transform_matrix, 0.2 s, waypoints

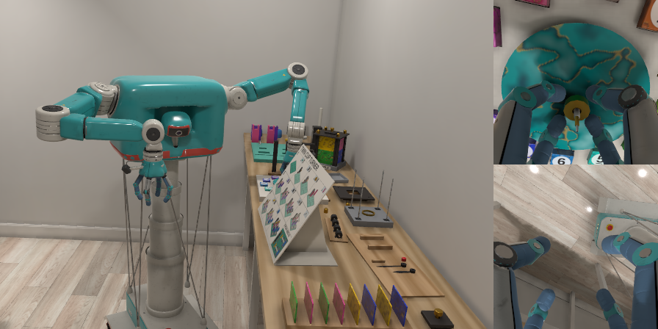R 410 -197 127, 0 0 -100, -78 62 0, 67, tips 0 -40 123, 41 0 123, 0 40 123, -40 0 123. L 232 469 54, 0 -1 -100, 88 47 0, 32, tips 0 22 123, 22 0 123, 0 -23 123, -22 0 123. Base. Camera 1729 -646 665, -82 49 -29, 50 87 6
right matrix: -0.624 -0.781 0.004 0.410 -0.781 0.624 0.004 -0.197 -0.006 -0.001 -1.000 0.127; gripper: 0.067; thumb: 0.000 -0.040 0.123; index: 0.041 0.000 0.123; middle: 0.000 0.040 0.123; ring: -0.040 0.000 0.123
left matrix: -0.474 0.880 0.002 0.232 0.880 0.474 -0.013 0.469 -0.012 -0.005 -1.000 0.054; gripper: 0.032; thumb: 0.000 0.022 0.123; index: 0.022 0.000 0.123; middle: 0.000 -0.023 0.123; ring: -0.022 0.000 0.123
base: 0.000 0.000 0.000

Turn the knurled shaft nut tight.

right index: 0.040 0.000 0.123
left matrix: -0.853 0.521 0.004 0.232 0.521 0.853 -0.017 0.468 -0.012 -0.013 -1.000 0.054; thumb: 0.000 0.023 0.123; index: 0.021 0.000 0.123
